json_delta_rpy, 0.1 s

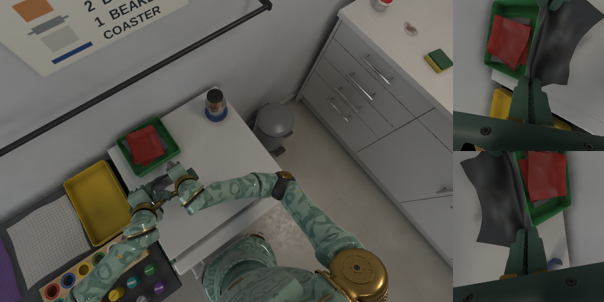R 554 -41 1008, 67 3 -75, 75 -1 67, 2. L 552 61 1011, 65 -22 -73, -75 1 -66, 4. Base. Camera 307 -72 1795, 25 -18 -95, -58 -82 0

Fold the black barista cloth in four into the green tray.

{"right": {"grip": 0.00}, "left": {"grip": 0.00}}
